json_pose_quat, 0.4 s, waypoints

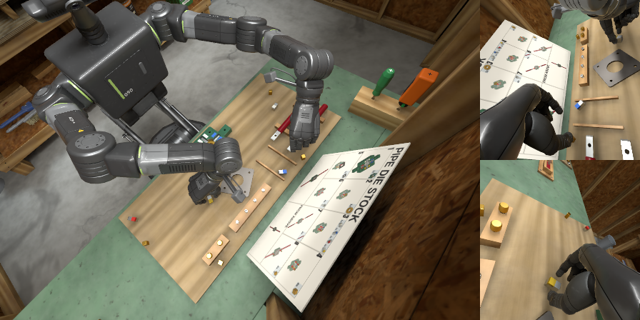R 569 -136 41, -1 0 -100, -42 -91 0, 16, tips 16 24 124, 16 66 126, 6 44 74, -10 40 66, -21 39 59. L 687 151 128, 0 0 -100, -50 86 0, 22, tips 15 -21 125, 15 -72 126, 6 -44 75, -10 -40 67, -22 -39 60. Base. Camera 819 -164 742, -33 25 -91, 76 64 -10
{"right": {"position": [0.569, -0.136, 0.041], "rotation": [0.001, 0.976, -0.216, -0.004], "gripper": 0.016, "thumb": [0.016, 0.024, 0.124], "index": [0.016, 0.066, 0.126], "middle": [0.006, 0.044, 0.074], "ring": [-0.010, 0.040, 0.066], "little": [-0.021, 0.039, 0.059]}, "left": {"position": [0.687, 0.151, 0.128], "rotation": [0.000, -0.260, 0.966, -0.001], "gripper": 0.022, "thumb": [0.015, -0.021, 0.125], "index": [0.015, -0.072, 0.126], "middle": [0.006, -0.044, 0.075], "ring": [-0.010, -0.040, 0.067], "little": [-0.022, -0.039, 0.060]}, "base": [0.000, 0.000, 0.000]}

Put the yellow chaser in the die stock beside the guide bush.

{"right": {"position": [0.569, -0.136, 0.035], "rotation": [0.001, 0.976, -0.216, -0.003], "gripper": 0.006, "thumb": [0.015, 0.030, 0.124], "index": [0.016, 0.056, 0.126]}, "left": {"position": [0.687, 0.151, 0.129], "rotation": [0.000, -0.260, 0.966, 0.000], "little": [-0.021, -0.039, 0.060]}}
